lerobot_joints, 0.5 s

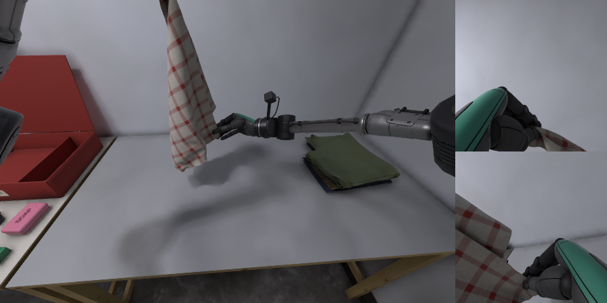R joints 110 24 -130 69 45 31 138, 644 41 205, -23 93 -30, 97 24 -1, 0, tips 14 44 125, 21 51 126, 4 49 127, -13 46 122, -28 49 109. L joints 102 25 -44 94 26 -94 43, 622 123 553, 61 6 -79, -78 -8 -62, 0, tips 16 -42 124, 22 -51 126, 4 -44 124, -12 -47 122, -28 -49 109. Torso joints 212. Base. Head 0 30. Camera 162 0 511, 77 0 -64, 0 -100 0
{"right_j1.pos": 109.5, "right_j2.pos": 23.6, "right_j3.pos": -129.8, "right_j4.pos": 68.6, "right_j5.pos": 44.9, "right_j6.pos": 31.2, "right_j7.pos": 137.6, "right_grip.pos": 0, "right_thumb_x.pos": 14.4, "right_thumb_y.pos": 43.7, "right_thumb_z.pos": 125.2, "right_index_x.pos": 21.4, "right_index_y.pos": 51.1, "right_index_z.pos": 125.9, "right_middle_x.pos": 4.4, "right_middle_y.pos": 49.5, "right_middle_z.pos": 126.5, "right_ring_x.pos": -12.9, "right_ring_y.pos": 46.5, "right_ring_z.pos": 122.1, "right_little_x.pos": -27.8, "right_little_y.pos": 48.9, "right_little_z.pos": 108.7, "left_j1.pos": 102.3, "left_j2.pos": 24.8, "left_j3.pos": -44.5, "left_j4.pos": 94.2, "left_j5.pos": 25.7, "left_j6.pos": -94.0, "left_j7.pos": 43.3, "left_grip.pos": 0, "left_thumb_x.pos": 16.3, "left_thumb_y.pos": -41.7, "left_thumb_z.pos": 124.3, "left_index_x.pos": 21.9, "left_index_y.pos": -51.2, "left_index_z.pos": 125.9, "left_middle_x.pos": 3.8, "left_middle_y.pos": -44.1, "left_middle_z.pos": 124.2, "left_ring_x.pos": -12.4, "left_ring_y.pos": -46.6, "left_ring_z.pos": 121.9, "left_little_x.pos": -27.9, "left_little_y.pos": -49.0, "left_little_z.pos": 109.5, "t1.pos": 212.0, "forward.pos": 0.0, "left.pos": 0.0, "turn_left.pos": 0.0, "pan.pos": 0.1, "tilt.pos": 30.1}

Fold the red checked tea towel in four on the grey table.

{"right_j1.pos": 110.3, "right_j2.pos": 31.2, "right_j3.pos": -125.6, "right_j4.pos": 79.2, "right_j5.pos": 46.4, "right_j6.pos": 21.0, "right_j7.pos": 128.7, "right_grip.pos": 0, "right_thumb_x.pos": 21.4, "right_thumb_y.pos": 89.5, "right_thumb_z.pos": 97.8, "right_index_x.pos": 18.3, "right_index_y.pos": 24.0, "right_index_z.pos": 112.1, "right_middle_x.pos": 5.1, "right_middle_y.pos": 34.5, "right_middle_z.pos": 118.0, "right_ring_x.pos": -12.9, "right_ring_y.pos": 46.4, "right_ring_z.pos": 122.1, "right_little_x.pos": -27.7, "right_little_y.pos": 48.9, "right_little_z.pos": 108.7, "left_j1.pos": 101.0, "left_j2.pos": 26.6, "left_j3.pos": -43.2, "left_j4.pos": 96.8, "left_j5.pos": 27.3, "left_j6.pos": -95.1, "left_j7.pos": 42.7, "left_grip.pos": 0, "left_thumb_x.pos": 21.4, "left_thumb_y.pos": -83.4, "left_thumb_z.pos": 97.8, "left_index_x.pos": 18.0, "left_index_y.pos": -23.7, "left_index_z.pos": 111.4, "left_middle_x.pos": 5.7, "left_middle_y.pos": -34.4, "left_middle_z.pos": 118.2, "left_ring_x.pos": -12.4, "left_ring_y.pos": -46.5, "left_ring_z.pos": 121.9, "left_little_x.pos": -27.8, "left_little_y.pos": -49.8, "left_little_z.pos": 109.4, "t1.pos": 212.0, "forward.pos": -0.1, "left.pos": 0.0, "turn_left.pos": 0.0, "pan.pos": 0.0, "tilt.pos": 29.9}
